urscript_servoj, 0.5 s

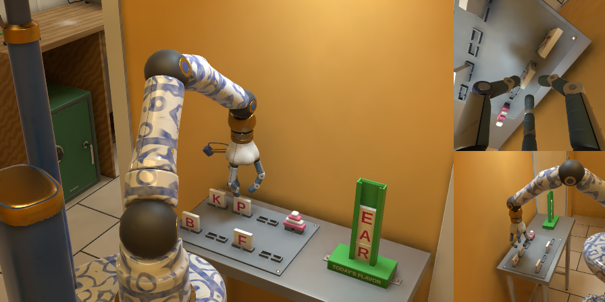R joints -49 46 -30 88 27 53 -8, 520 257 83, 0 1 -100, 95 32 0, 35, tips 0 -26 146, 23 13 146, -22 13 146. Torso joints 539. Camera -435 -804 940, 57 68 -46, 76 -65 -1
servoj([-0.8532, 0.8114, -0.5192, 1.5292, 0.4727, 0.9231, -0.1434])
rq_move(192)
set_thumb([0.000, -0.026, 0.146])
set_index([0.023, 0.013, 0.146])
set_middle([-0.022, 0.013, 0.146])
set_torso([0.539])

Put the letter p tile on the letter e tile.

servoj([-0.8218, 0.8847, -0.4774, 1.5294, 0.5017, 0.8479, -0.1629])
rq_move(230)
set_thumb([0.000, -0.013, 0.141])
set_index([0.006, 0.004, 0.139])
set_middle([-0.006, 0.003, 0.139])
